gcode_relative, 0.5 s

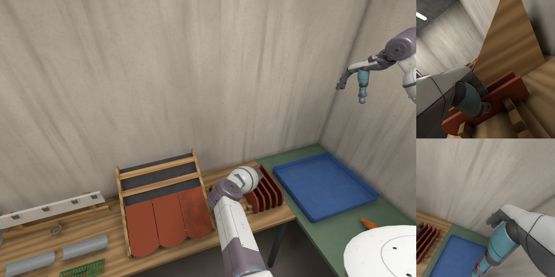R 722 -381 763, 0 0 -100, 100 0 0, 119, tips 21 -14 152, 30 130 154, 6 130 155. L 768 178 75, -6 36 -93, 16 -92 -36, 8, tips 22 -47 153, 30 -74 155, 6 -76 154. Base. Camera -30 324 1182, 79 -7 -61, -13 -99 -5

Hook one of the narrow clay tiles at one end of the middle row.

T2 G91 G1 X-1.8 Y0.7 Z32.2 A-0.1 B-3.1 C0.2 S0.0
T2 M100 (thumb) 0.0 -3.0 -0.6
